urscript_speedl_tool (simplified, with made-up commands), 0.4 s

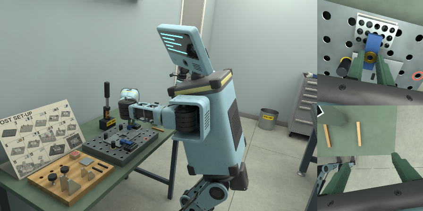R 176 512 1613, -13 99 4, 31 0 95, 81. L -143 653 1370, 0 100 0, 88 0 -48, 23. Base. Camera 719, 2 35 94, 100 -6 0

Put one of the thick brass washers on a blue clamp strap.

right: speedl(in_tool([0.000, 0.000, 0.000, 0.00, 0.00, 0.00]), a=5)
right: rq_move(67)
left: speedl(in_tool([0.000, 0.001, 0.004, 0.00, 0.00, 0.00]), a=5)
left: rq_move(254)
set_base([0.000, 0.000, 0.000])
